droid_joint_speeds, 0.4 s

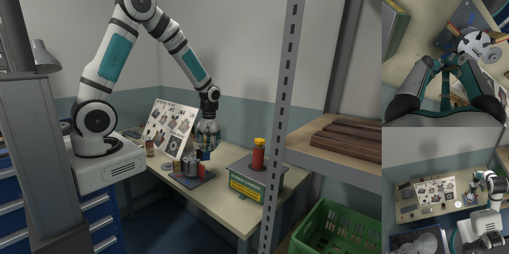R joints 9 21 121 0 40 -84, 493 -63 130, -3 1 -100, 25 97 0, 10, tips 0 -10 145, 13 -7 144, 7 15 145, -6 11 145, -14 -5 145. Torso joints 694. Base. Camera -109 -644 526, 62 71 -33, 75 -66 -2

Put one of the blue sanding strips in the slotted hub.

[-0.01, 0.20, 0.00, 0.00, -0.21, 0.00, 1.00, 0.000, 0.000, 0.000, 0.000, 0.000, 0.000, 0.000, 0.000, 0.000, 0.000, 0.000, 0.000, 0.000, 0.000, 0.000, 0.000, 0.000, 0.000, 0.000]
